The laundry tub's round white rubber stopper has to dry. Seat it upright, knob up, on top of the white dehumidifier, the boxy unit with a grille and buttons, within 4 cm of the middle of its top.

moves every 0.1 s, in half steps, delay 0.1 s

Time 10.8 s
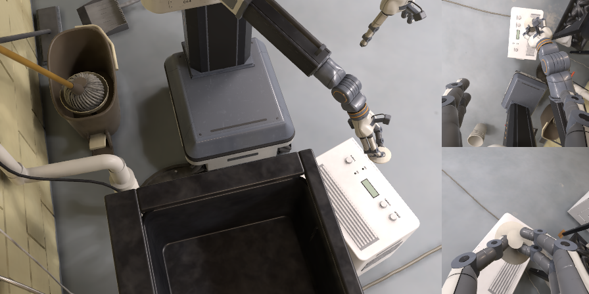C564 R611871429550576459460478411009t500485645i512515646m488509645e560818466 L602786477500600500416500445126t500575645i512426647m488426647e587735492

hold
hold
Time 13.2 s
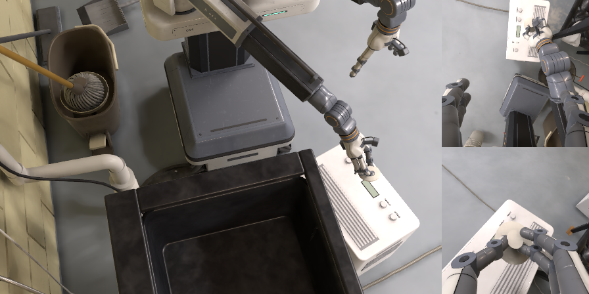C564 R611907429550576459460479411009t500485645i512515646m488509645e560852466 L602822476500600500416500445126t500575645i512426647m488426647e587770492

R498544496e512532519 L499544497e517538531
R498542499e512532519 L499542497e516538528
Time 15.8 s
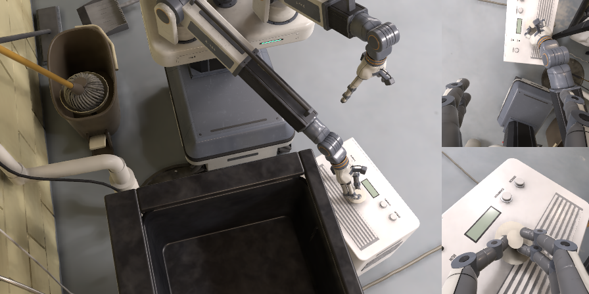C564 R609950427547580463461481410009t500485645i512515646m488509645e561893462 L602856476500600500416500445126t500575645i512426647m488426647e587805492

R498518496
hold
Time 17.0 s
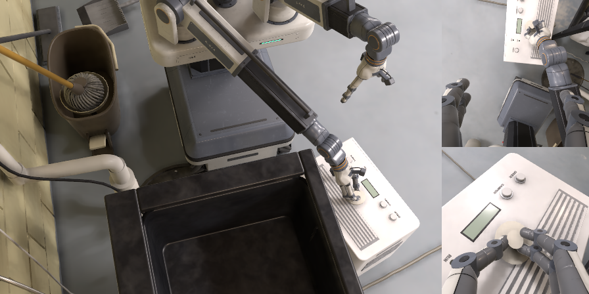C564 R609953426547580463461482410009t500485645i512515646m488509645e562896462 L602856476500600500416500445126t500575645i512426647m488426647e587805492

hold
Rt500503499i500496499
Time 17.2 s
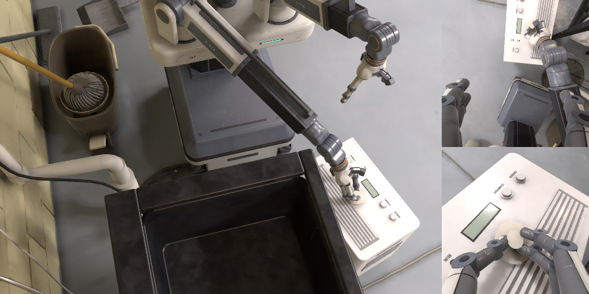C564 R609953427547580463461482410009t500485645i512515646m488509645e561896462 L602856476500600500416500445126t500575645i512426647m488426647e587805492

Rt500499500i500499500
Rt500498500i500501500m500502500
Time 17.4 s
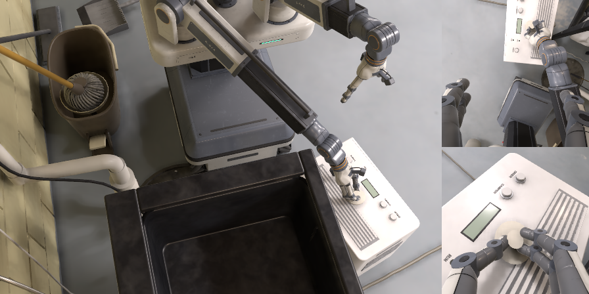C564 R609953427547580463461482410010t500485645i512515646m488509645e561896462 L602856476500600500416500445126t500575645i512426647m488426647e587805492

Rt500497500i500503500m500503500
Rt500497500i500503500m500504500
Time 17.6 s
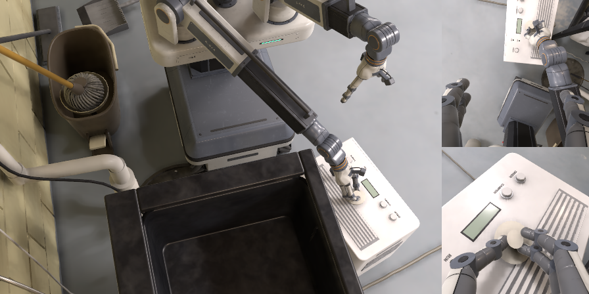C564 R609953427547580463461482410012t500484645i512516647m488510645e561896462 L602856476500600500416500445126t500575645i512426647m488426647e587805492

Rt500498500
hold
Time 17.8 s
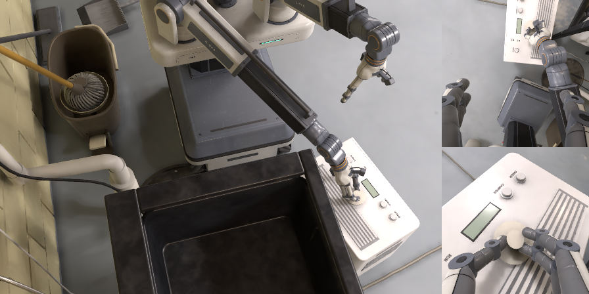C564 R609953427547580463461482410016t500482645i512518647m488512645e561896462 L602856476500600500416500445126t500575645i512426647m488426647e587805492

Rm500504501
Rt500492500i500507500m500512501
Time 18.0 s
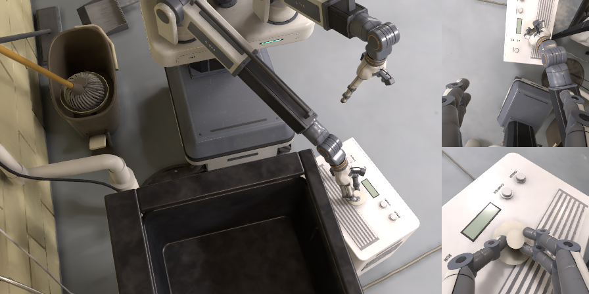C564 R609953427547580463461482410018t500481645i512519647m488513645e562896462 L602856476500600500416500445126t500575645i512426647m488426647e587805492

R498502499t500483501i500516500m500520502
R498500499t500480500i500520500m500523501
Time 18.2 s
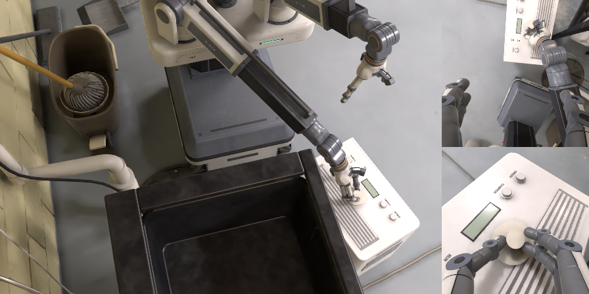C564 R609953427547580463461482410027t500477645i512522647m488520646e562896462 L602856476500600500416500445126t500575645i512426647m488426647e587805492

R499500497t500485500
R499500497
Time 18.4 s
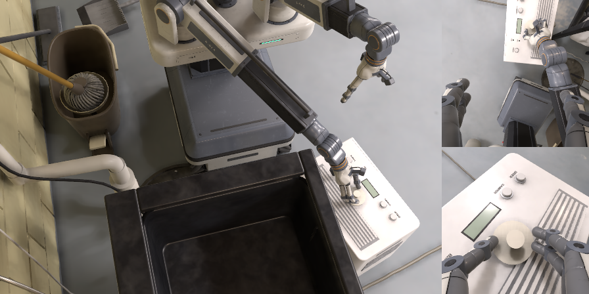C564 R609952427547580463461482410054t500464646i512535647m488534647e561895462 L602856476500600500416500445126t500575645i512426647m488426647e587805492

hold
R498492499
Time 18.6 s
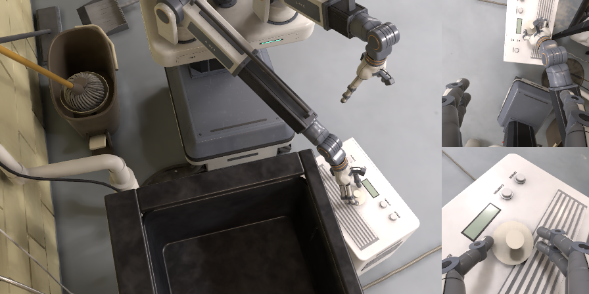C564 R609952427547580463461482410063t500459645i512539647m488539646e561895462 L602856476500600500416500445126t500575645i512426647m488426647e587805492

R497476501
R491458504
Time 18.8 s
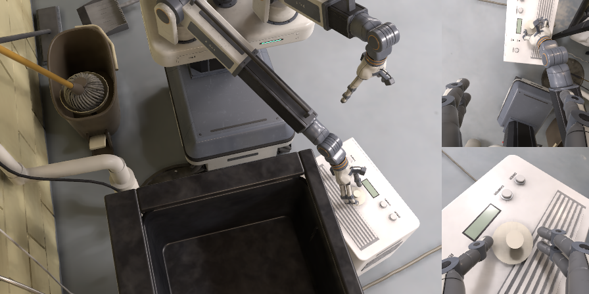C564 R609950427547580463461482410064t500459645i512540647m488539646e561894462 L602856476500600500416500445126t500575645i512426647m488426647e587805492

R486444508
R479440513
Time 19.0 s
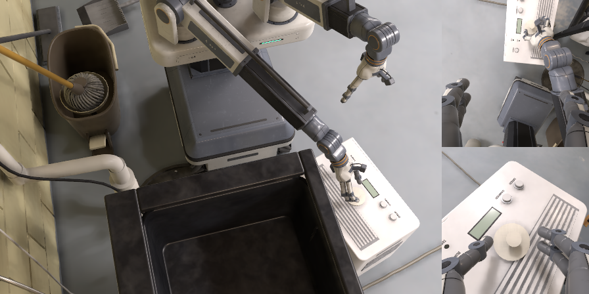C564 R608945427547580463461482410064t500459645i512540647m488540646e560890463 L602856476500600500416500445126t500575645i512426647m488426647e587805492

R474438517
R471446518
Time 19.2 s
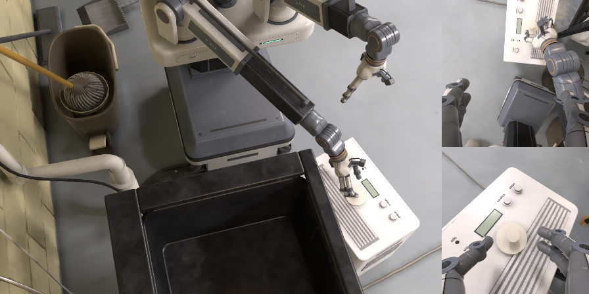C564 R606938429547580463461482410064t500459645i512540647m488540646e558884465 L602856476500600500416500445126t500575645i512426647m488426647e587805492

R475456516
R482472511
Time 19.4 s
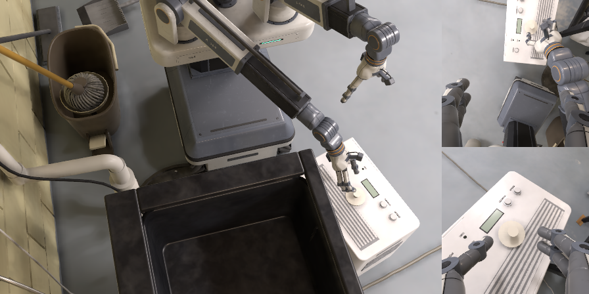C564 R603931432547580463461482410064t500459645i512540647m488540646e555878467 L602856476500600500416500445126t500575645i512426647m488426647e587805492

R493488505
hold
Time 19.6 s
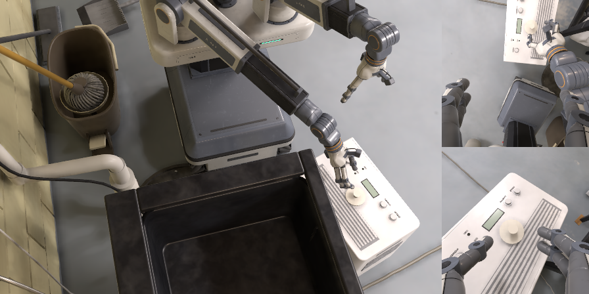C564 R601928433547580463461482410064t500459645i512540647m488540646e553875469 L602856476500600500416500445126t500575645i512426647m488426647e587805492

hold
hold
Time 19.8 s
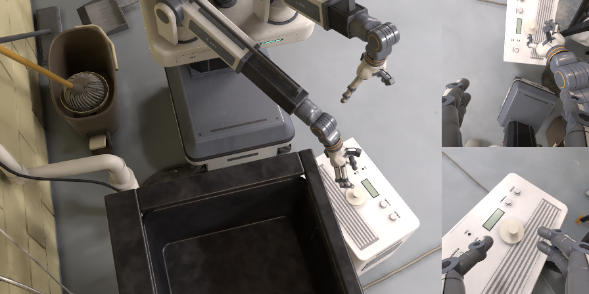C564 R601928433547580463461482410064t500459645i512540647m488540646e553874469 L602856476500600500416500445126t500575645i512426647m488426647e587805492

hold
hold
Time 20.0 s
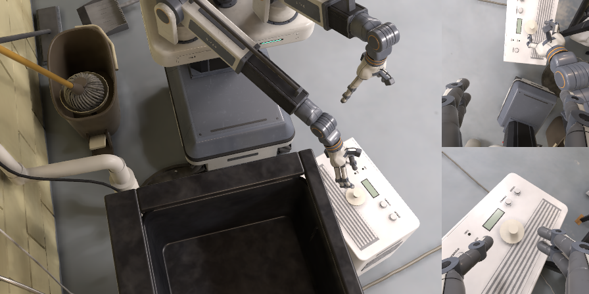C564 R601928433547580463461482410064t500459645i512540647m488540646e553874469 L602856476500600500416500445126t500575645i512426647m488426647e587805492

hold
hold
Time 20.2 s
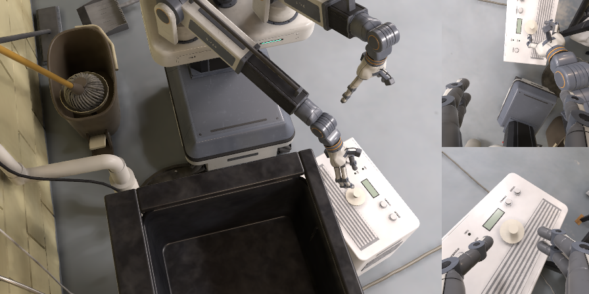C564 R601928433547580463461482410064t500459645i512540647m488540646e553874469 L602856476500600500416500445126t500575645i512426647m488426647e587805492

hold
hold
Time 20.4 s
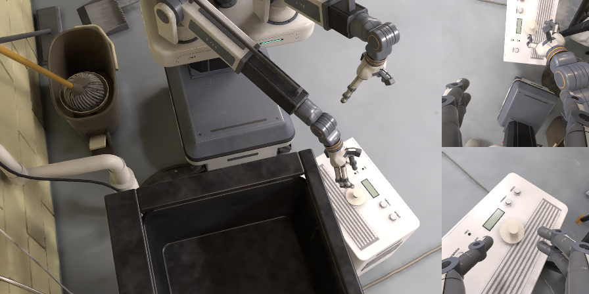C564 R601929433547580463461482410064t500459645i512540647m488540646e553874469 L602856476500600500416500445126t500575645i512426647m488426647e587805492

hold
hold
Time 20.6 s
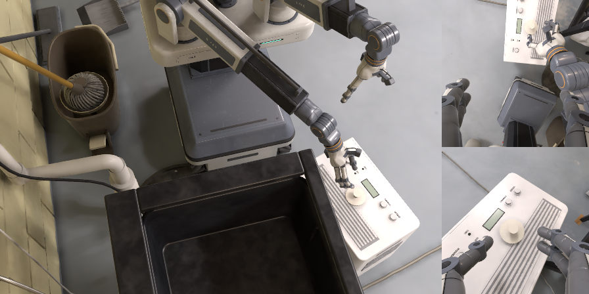C564 R601929433547580463461482410064t500459645i512540647m488540646e553874469 L602856476500600500416500445126t500575645i512426647m488426647e587805492

hold
hold
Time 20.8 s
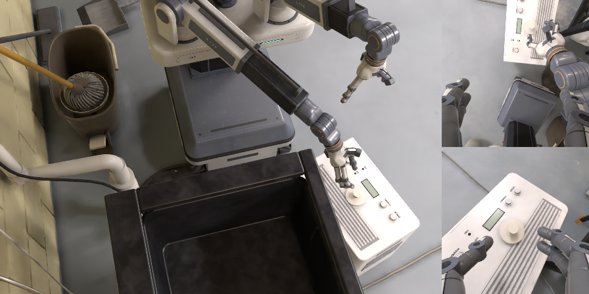C564 R601929433547580463461482410064t500459645i512540647m488540646e553874469 L602856476500600500416500445126t500575645i512426647m488426647e587805492

hold
hold
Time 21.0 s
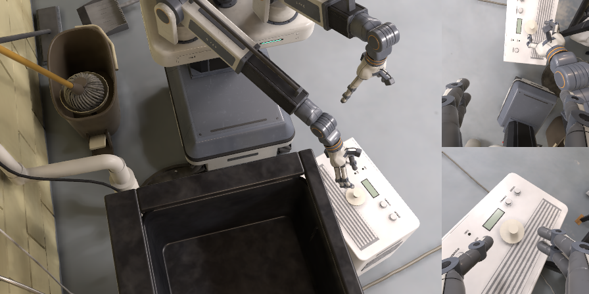C564 R601929433547580463461482410064t500459645i512540647m488540646e553874469 L602856476500600500416500445126t500575645i512426647m488426647e587805492

done
